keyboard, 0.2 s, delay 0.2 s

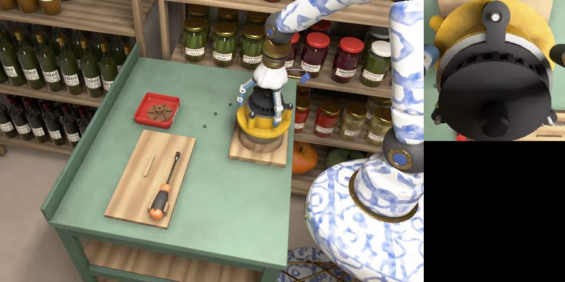R 174 729 815, -1 100 1, -64 0 -77, 122, tips 0 -69 147, 60 35 147, -58 34 147. Base. Camera 879, 2 73 68, 100 -3 0

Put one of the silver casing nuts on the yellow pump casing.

> r13 x1
